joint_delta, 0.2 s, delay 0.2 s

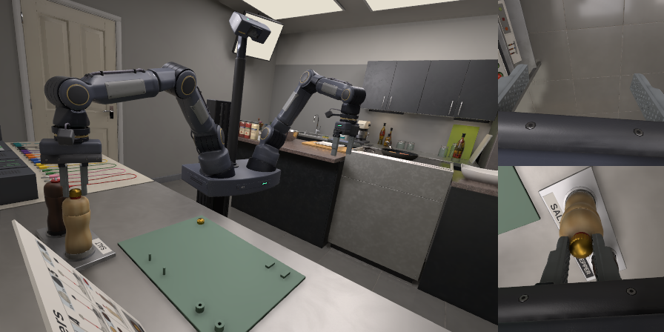R joints 44 36 -37 52 14 78 115, 298 -716 1045, -1 0 -100, -12 -99 0, 24. L joints -14 24 1 84 -20 78 20, 482 167 1139, 0 0 -100, 0 100 0, 110. Torso joints 574. Base. Camera 968 -784 1291, -71 66 -25, 65 75 11

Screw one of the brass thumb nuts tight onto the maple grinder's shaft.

R463522408506570502974491 L500500500499500501500500 B500500500
